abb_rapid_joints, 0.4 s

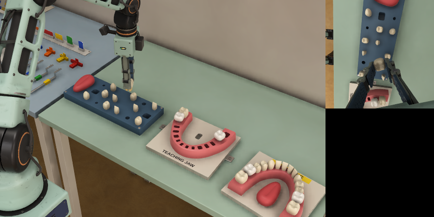R joints -28 43 -26 84 21 58 62, 586 109 133, 0 1 -100, 91 42 0, 29. Torso joints 404. Base. Camera -326 -671 1002, 63 44 -64, 58 -81 1
MoveAbsJ [-28.0,42.6,-26.1,84.4,21.2,57.7,61.7], vmax, fine, tool0;
g_MoveTo 29.0;
Set_torso [404.0];
Set_base [0.0,0.0,0.0];

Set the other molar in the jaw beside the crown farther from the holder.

MoveAbsJ [-14.5,42.8,-23.2,83.0,18.6,58.2,32.6], vmax, fine, tool0;
g_MoveTo 0.0;
Set_base [-0.1,0.2,0.0];
